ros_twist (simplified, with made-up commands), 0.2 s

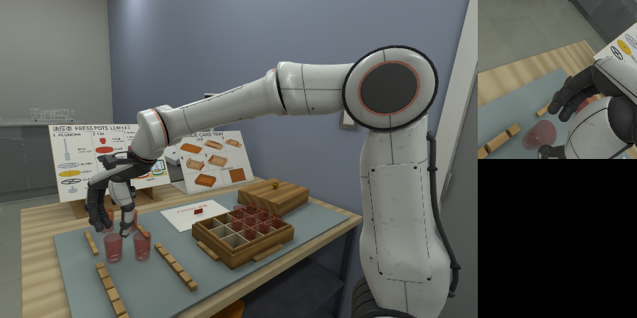R 615 248 956, 0 0 -100, 92 40 0, 49, tips 21 31 177, 34 101 178, 9 101 178, -14 57 94, -30 55 84. Base. Camera 4 405 1278, 71 -66 -23, -67 -74 6

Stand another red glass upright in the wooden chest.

twist: {linear: {x: -0.001, y: 0.002, z: -0.049}, angular: {x: 0.00, y: 0.00, z: 0.00}}
gripper: {position: 0.049}
thumb: {thumb_x: 0.000, thumb_y: 0.000, thumb_z: 0.000}
index: {index_x: 0.000, index_y: 0.000, index_z: 0.000}
middle: {middle_x: 0.000, middle_y: 0.000, middle_z: 0.000}
ring: {ring_x: 0.000, ring_y: 0.000, ring_z: 0.000}
little: {little_x: 0.000, little_y: 0.000, little_z: 0.000}
cmd_vel: {linear: {x: 0.000, y: 0.000}, angular: {z: 0.00}}
